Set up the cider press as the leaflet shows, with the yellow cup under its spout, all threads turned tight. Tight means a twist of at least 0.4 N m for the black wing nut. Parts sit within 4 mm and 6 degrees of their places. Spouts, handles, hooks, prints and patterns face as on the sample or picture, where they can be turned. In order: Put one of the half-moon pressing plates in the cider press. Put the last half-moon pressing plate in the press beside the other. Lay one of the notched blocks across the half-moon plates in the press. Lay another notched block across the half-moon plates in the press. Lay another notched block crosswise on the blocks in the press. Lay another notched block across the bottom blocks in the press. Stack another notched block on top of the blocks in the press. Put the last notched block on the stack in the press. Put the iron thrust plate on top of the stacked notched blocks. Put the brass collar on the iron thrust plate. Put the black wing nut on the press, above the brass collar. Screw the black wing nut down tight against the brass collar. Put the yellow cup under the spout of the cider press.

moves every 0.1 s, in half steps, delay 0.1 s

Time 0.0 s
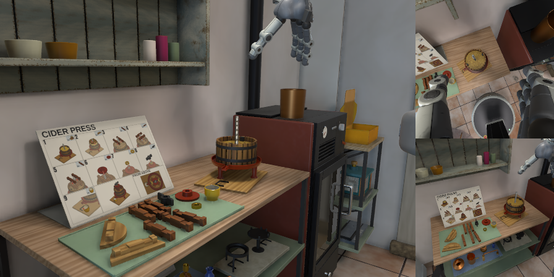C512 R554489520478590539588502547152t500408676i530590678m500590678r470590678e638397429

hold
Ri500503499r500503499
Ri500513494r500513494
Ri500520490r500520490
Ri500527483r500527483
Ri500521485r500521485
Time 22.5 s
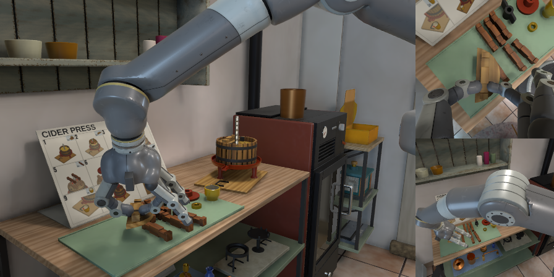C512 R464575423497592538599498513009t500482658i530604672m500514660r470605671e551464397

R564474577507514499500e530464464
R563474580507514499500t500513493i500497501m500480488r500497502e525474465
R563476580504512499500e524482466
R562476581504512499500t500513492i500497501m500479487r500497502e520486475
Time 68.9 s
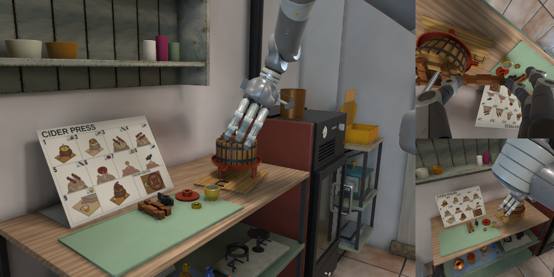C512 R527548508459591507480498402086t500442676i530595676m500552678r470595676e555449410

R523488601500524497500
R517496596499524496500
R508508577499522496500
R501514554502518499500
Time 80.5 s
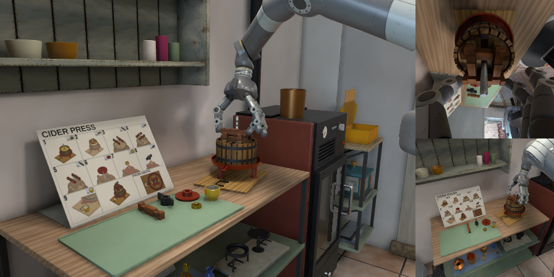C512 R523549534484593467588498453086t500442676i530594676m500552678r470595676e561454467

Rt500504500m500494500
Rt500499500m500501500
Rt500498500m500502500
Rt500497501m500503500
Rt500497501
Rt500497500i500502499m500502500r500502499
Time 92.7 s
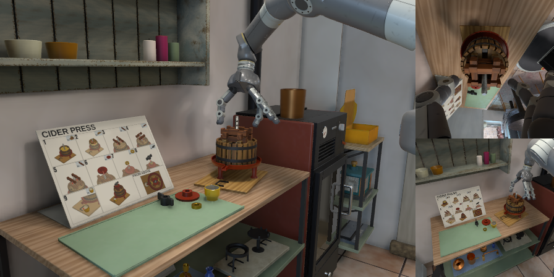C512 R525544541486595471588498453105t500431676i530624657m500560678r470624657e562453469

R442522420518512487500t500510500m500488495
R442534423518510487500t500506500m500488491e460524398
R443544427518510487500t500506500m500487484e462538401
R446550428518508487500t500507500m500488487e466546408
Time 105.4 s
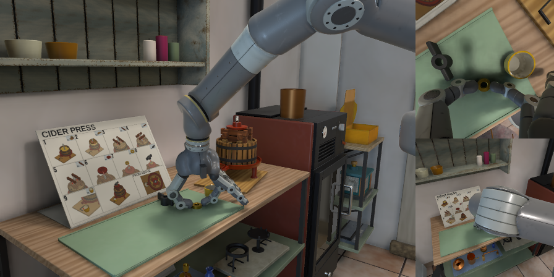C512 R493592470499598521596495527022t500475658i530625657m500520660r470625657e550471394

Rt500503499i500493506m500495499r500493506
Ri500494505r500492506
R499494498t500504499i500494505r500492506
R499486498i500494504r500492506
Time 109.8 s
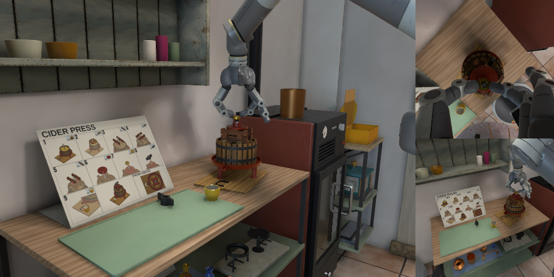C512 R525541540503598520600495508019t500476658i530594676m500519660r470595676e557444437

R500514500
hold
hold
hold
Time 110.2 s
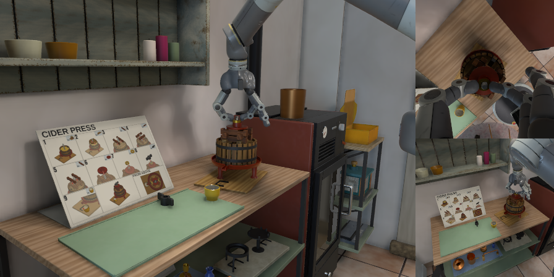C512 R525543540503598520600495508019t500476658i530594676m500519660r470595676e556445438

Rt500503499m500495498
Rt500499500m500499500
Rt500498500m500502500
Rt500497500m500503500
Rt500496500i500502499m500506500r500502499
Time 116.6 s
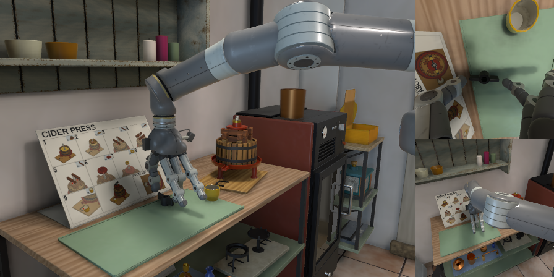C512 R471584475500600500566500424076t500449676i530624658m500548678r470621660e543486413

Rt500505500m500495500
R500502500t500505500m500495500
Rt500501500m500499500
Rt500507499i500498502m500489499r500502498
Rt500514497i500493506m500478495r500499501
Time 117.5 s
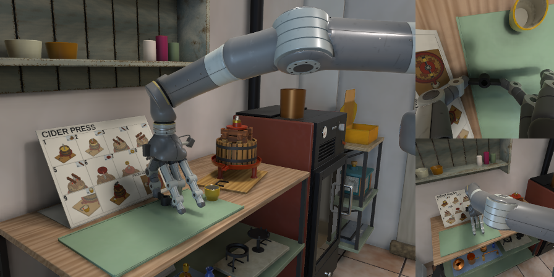C512 R471587475500600500566500424065t500454676i530616664m500542678r470614666e543488414

R500476500i500492505r500492505
R500466500i500492505r500493504
R500458500i500492505r500493504
R500456500i500492505r500493503
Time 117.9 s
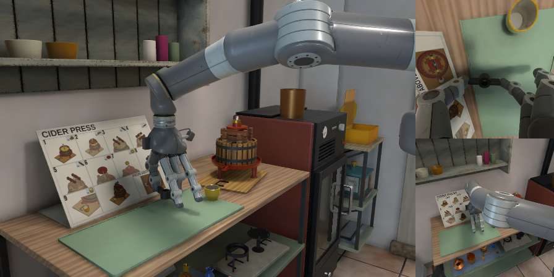C512 R471581475499600500566500424065t500454676i530606671m500542678r470605671e543486413

R502466499
Ri500496502r500495502
Rr500495502
hold
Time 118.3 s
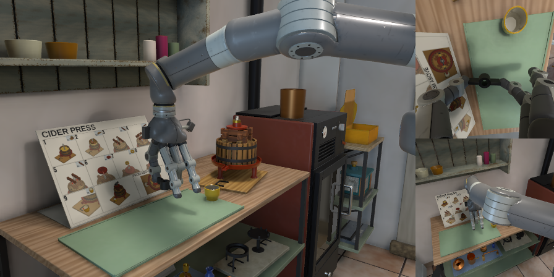C512 R471575475499600500566500424065t500454676i530599675m500542678r470598675e544481412

Ri500498500
R507484508500492500500
R515462521500482500500i500497501
R524442535500472500500e506458510
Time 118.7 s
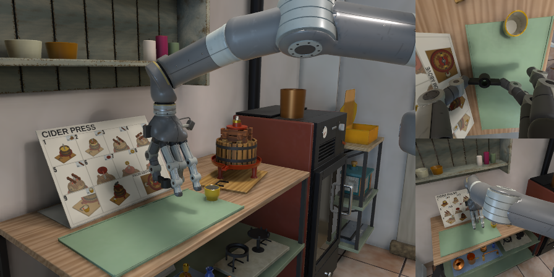C512 R472573476500600500569500428065t500454676i530596675m500542678r470595676e544480413

R535432544500466500500e508452512
R540432550500464500500e511442519
R544434554500464500500
R547438558499464498500
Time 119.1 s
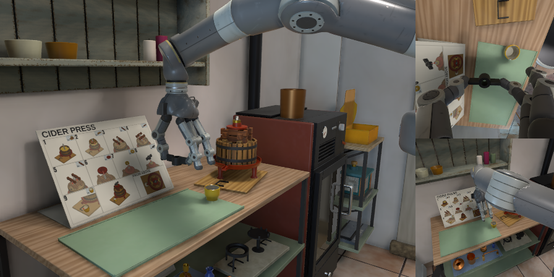C512 R481557488499600500587501451065t500454676i530595676m500542678r470595676e547466417

R549440558499464498500
R553444562500464500500
R555446564502462499500
R556450565502464499500
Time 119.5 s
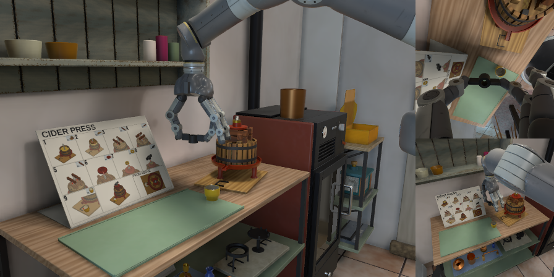C512 R491546499499600500597500474065t500454676i530595676m500542678r470595676e550456423

R556454565503464500500
R556456565503464500500
R557458567500464500500
R556466565500464500500e522470544
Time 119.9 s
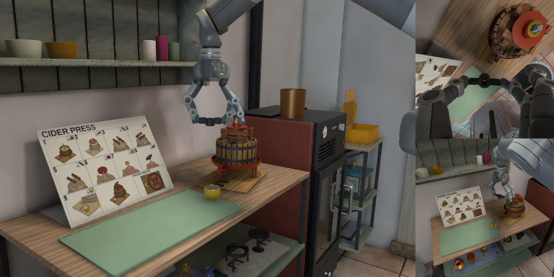C512 R505535516499600501600501506065t500454676i530595676m500542678r470595676e557443434

R556472565500464500500e522474541
R555476561502464499500
R551482559500464500500
R547492555499464498500
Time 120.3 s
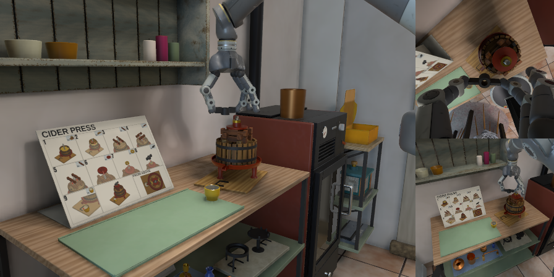C512 R516530528499600501595500531065t500454676i530595676m500542678r470595676e561439441

R540500550499466498500
R529506541500472500500
R522508529500478500500
R510508515500486500500
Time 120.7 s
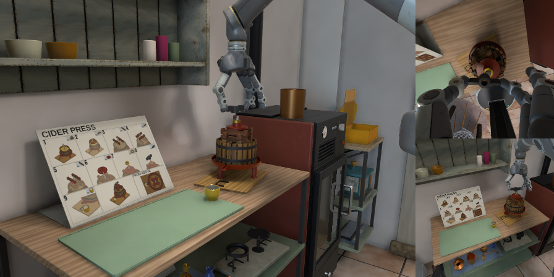C512 R524531538500600500585500553065t500454676i530595676m500542678r470595676e565437451

R504504507
R500500500
R502498499501500502500
hold
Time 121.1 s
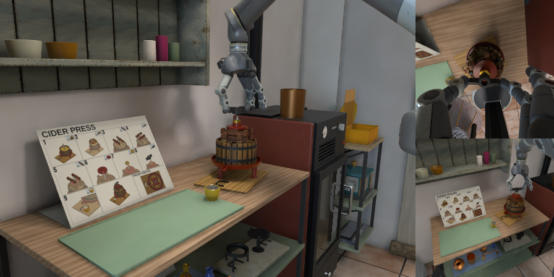C512 R525532539500600500583500556065t500454676i530595676m500542678r470595676e565437453

R500498500500500500500
R500502500
R500508500
R502510499
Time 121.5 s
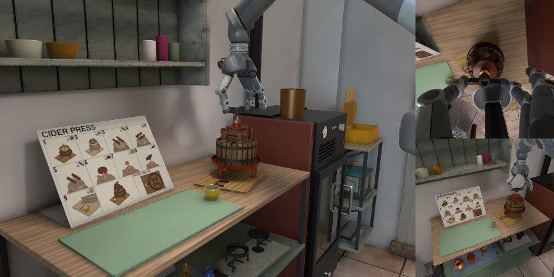C512 R525532539500600500583500556065t500454676i530595676m500542678r470595676e565437453

R500508500
R500508500
R500510500
R502508499
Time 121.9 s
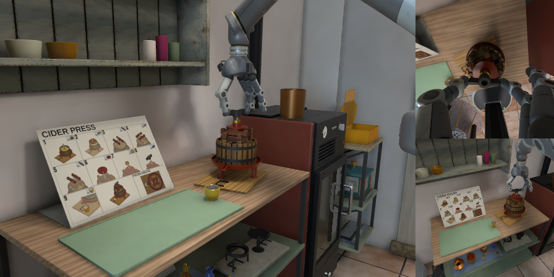C512 R525534540500600500583500556064t500455676i530595676m500542678r470595676e565438453

R500502500
hold
hold
R500502500500544500500
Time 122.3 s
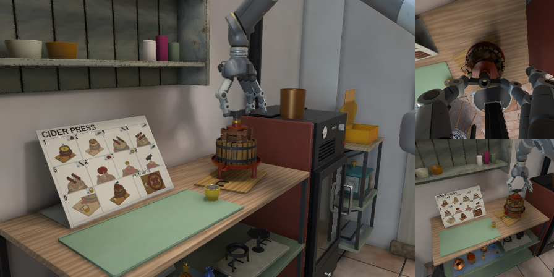C512 R525535539500600500583500556064t500455676i530595676m500542678r470595676e565438453

R500502500499590498500
R500502500499606498500e466540479
R500502500500606500500
R500502500500606500500
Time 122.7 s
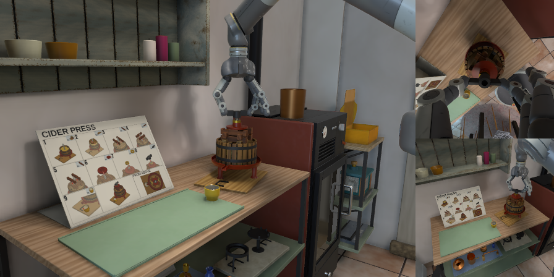C512 R525535539500600500600500496064t500455676i530595676m500542678r470595676e560443450

R500502500500598500500
R500502500500562500500
hold
hold
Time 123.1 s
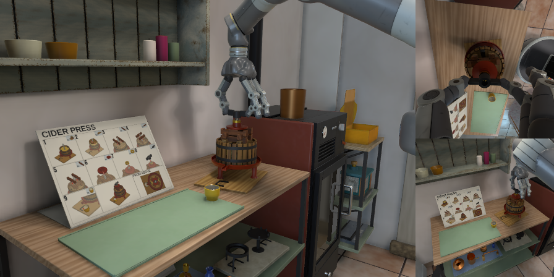C512 R525535539500600500581500442064t500455676i530595676m500542678r470595676e555450447

hold
Rt500510498m500484497
R502500499t500499500m500499500
Rt500499500m500501500
R503500503t500498500m500503500
R518500518500494500500t500497500m500504500
R539502533501486502500t500493500i500508496m500508500r500509496
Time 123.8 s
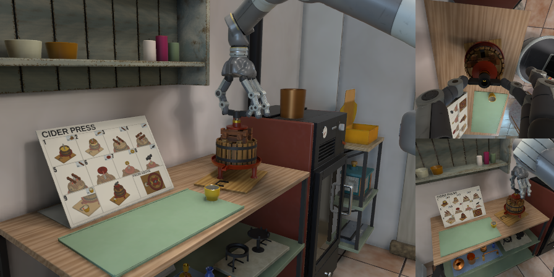C512 R526535540500600500582500443070t500452676i530595676m500545678r470595676e555450447

R564504522505484506500t500490500i500519490m500509500r500516491
R577506497511484509500t500493500i500520488r500517491
R570504471515484511500i500516489r500516490e520448443
R556506458515484511500i500511491r500513491e522448436
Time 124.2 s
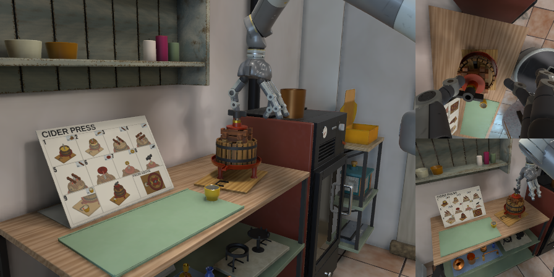C512 R540536542495600505588507453087t500443676i530613666m500553678r470611667e559443446

R538506449512484508500i500509493r500511492e523454438
R517504446508484503500t500501500i500506495m500495500r500508494
R487502451506484500500t500505500i500503497
R461500460503484497500m500495500
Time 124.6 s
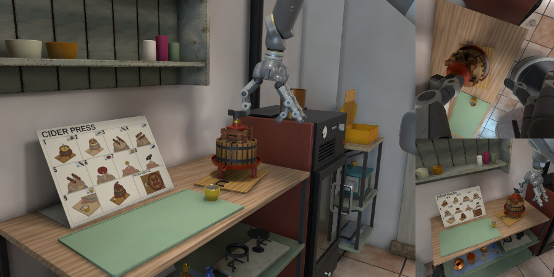C512 R546537531487598512593516466085t500443676i530624658m500552678r470623658e564433433

R445498479500484497500t500505500m500495500
R436500502500484497500t500505500
R439500531502484499500t500505500i500504497m500492500r500499501
R454500550502484499500t500511499i500501499m500482498r500493506
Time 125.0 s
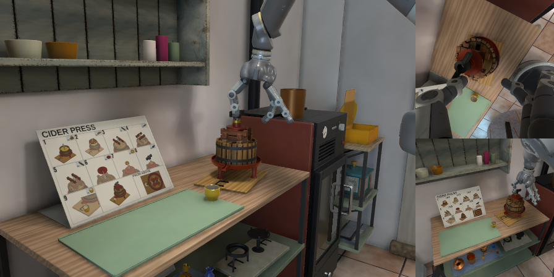C512 R532537530488599512597515479070t500452676i530620661m500545678r470624657e562436431

R478500564502484499500t500499500i500505496m500501500r500501500
R503500568502484499500
R529498559503484500500t500493501
R549498545503484500500t500495500
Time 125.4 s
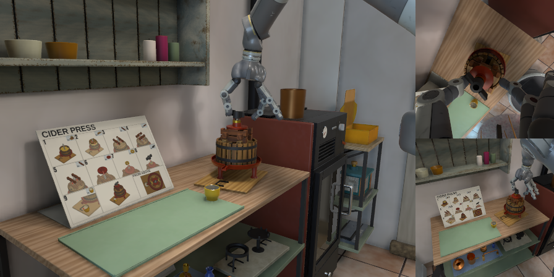C512 R530537542488599512599513490067t500453676i530624658m500544678r470624658e561439441

R561498519503484500500t500497500
R560500496503486497500t500499500
R548500470503486497500
R530500456503484497500t500502500e517470464
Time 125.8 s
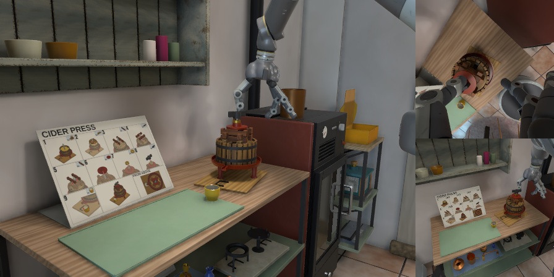C512 R543537545488598512599512503075t500448676i530624657m500546678r470625657e565434446

R505498448503484497500t500503500e509480458
R480500449500484497500t500504500
R455502462500484497500
R442500484503484497500
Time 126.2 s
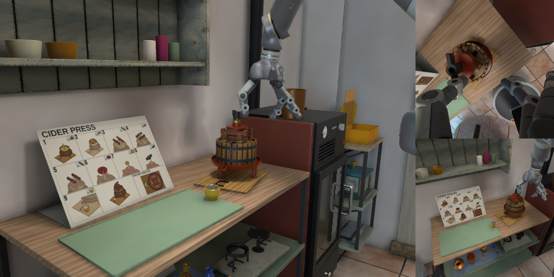C512 R542537534487598512598511515071t500452676i530624657m500546678r470625657e568429438

R440500510503484497500
R444500533500484497500
R463500555500484497500
R486500567502484499500t500498500
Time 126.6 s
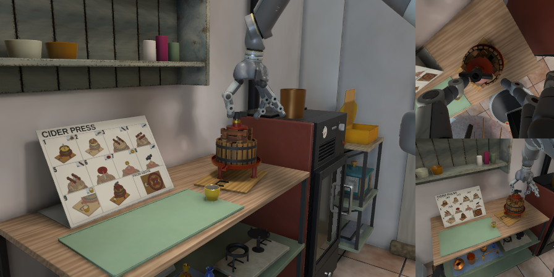C512 R530537538488599512596508527069t500453676i530624657m500546678r470625657e565433440

R511498565503484500500
R532498556503484500500
R550498536503484500500
R559498513503484500500
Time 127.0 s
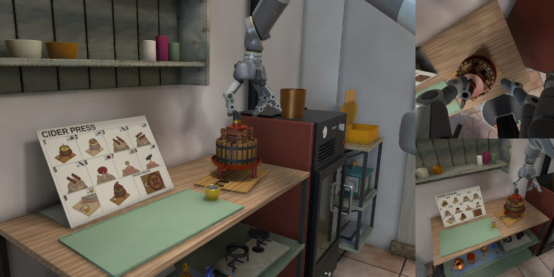C512 R533537551488599512592506540072t500450676i530624657m500546678r470625657e565437452

R554500486503486500500
R541500465503486497500
R517500449502484496500
R494498444502484496500t500502500e506480458
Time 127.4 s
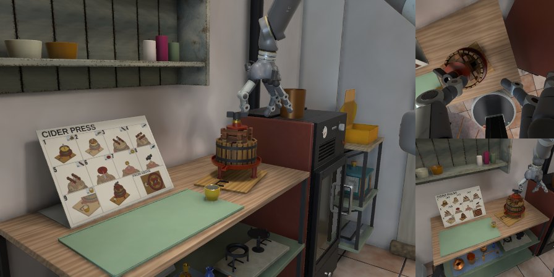C512 R544537547487598512586505550072t500451676i530624657m500546678r470625657e571430451

R470500452502484496500e496492464
R449500468502484499500e489504478
R435500492502484499500
R435500516500484497500t500498501
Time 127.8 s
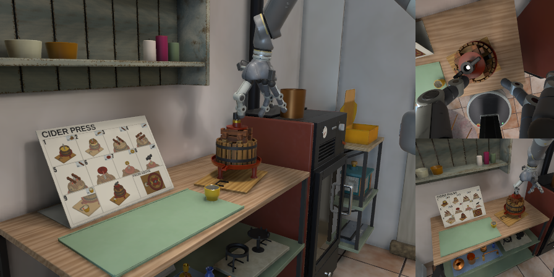C512 R536537538487598512580503561069t500454676i530624657m500546678r470625657e571427444

R449500541502484499500
R467500557502484499500
R492498565502484499500t500498500
R514500562503484500500
